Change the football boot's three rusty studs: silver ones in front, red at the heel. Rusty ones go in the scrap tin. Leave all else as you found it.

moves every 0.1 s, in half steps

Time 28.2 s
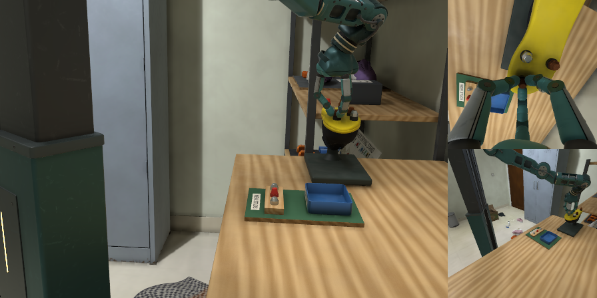C514 R572550541509599507595493469011t500486652i512507653m488507652e528475500

hold
Rt500509496i486491491m510495494
Rt500504499i494496497m505498498
Rt500499500i501500500m500500501
R500496500500502500500m499500500
R500498500500506500500t500499499i502501499m499501499
R500500500502528500500t500499499i502501500m498501499
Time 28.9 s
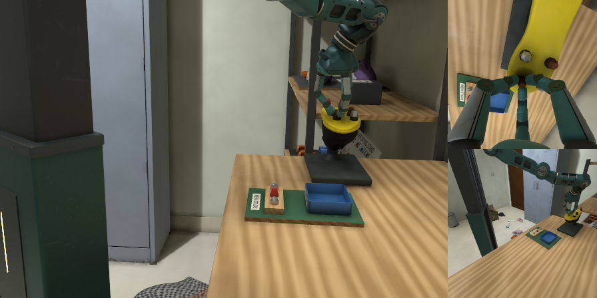C514 R572549541509599507594493468015t500484653i513508653m487508652e527476500

R500498500506558504500t500497499i503502500m497502499
R498498498508580506500
R500498498510596506500t500498500i502501500m499501500
R498500498512608506500i502501500m499501501
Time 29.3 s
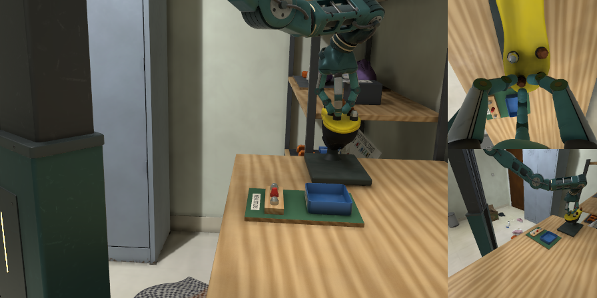C514 R572549541510599506567498425021t500481652i516509653m484509651e520491493

R498500500512614508500
R498500500512616508500
R498500500512616508500
R498500500512614508500
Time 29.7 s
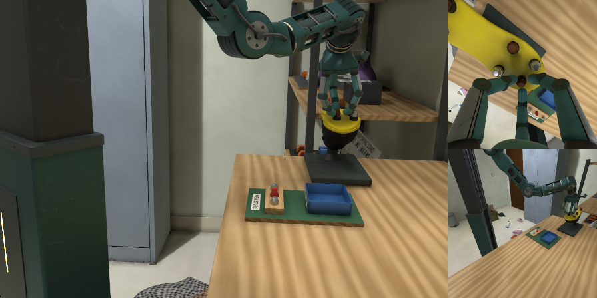C514 R572549541509599507491507401023t500481652i517510653m483510652e508505488

R498502502512614508500t500499501
R500504502510608506500
R500502502508572504500
hold
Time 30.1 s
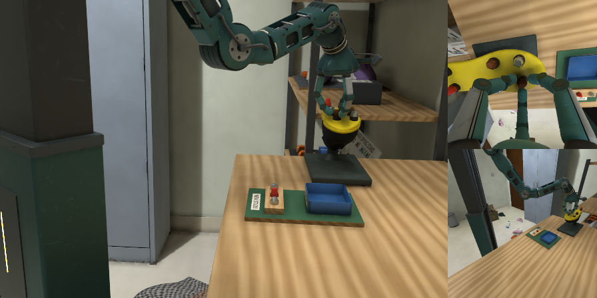C514 R572549541510599507429512430023t500480653i518510653m483510652e501509489

hold
hold
Rm499500500
R498502500
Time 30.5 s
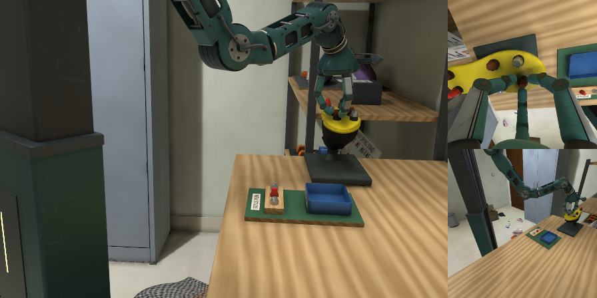C514 R572549541510599508428512432024t500479653i518510653m483510652e500509489

R498504500
hold
hold
hold
Rt500506500i495497500m504498500
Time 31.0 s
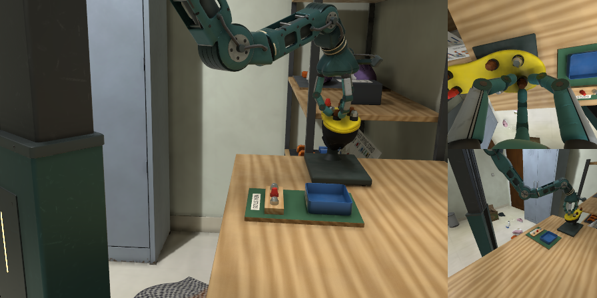C514 R572550541509599507428512431024t500480653i517510653m483510652e500510489

R498500500498498500500
Rt500506500m504498500
R500500500498490498500t500501500i495497500m504498500
R500502500496452496500i495497500m504498500
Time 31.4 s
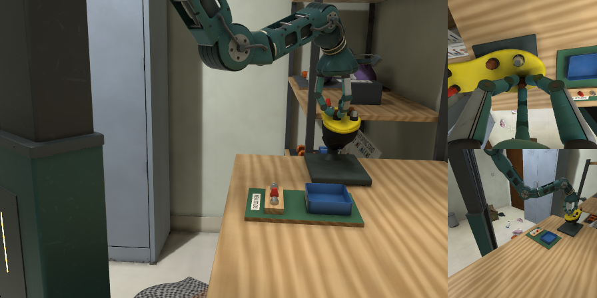C514 R572550541510599507433512427014t500484653i513507653m486508653e500509489

R500502498492412494500t500504499i497498499m502499499
R500500500490390494500t500509496i493496495m507496496
R502500500488386494500t500513494i488493492m511493493
R500500500488384492500t500514493i486492491m512492492
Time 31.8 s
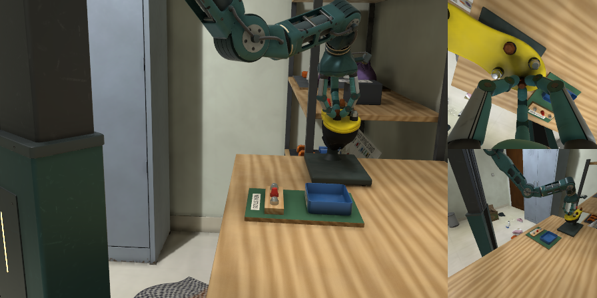C514 R572550541509599506502506400012t500485653i512507653m488507652e508505488

R500498498490384492500m512493493
R500498498490384492500m510494494
R502498498490386492500t500511495i485491491
R502498498490394494500
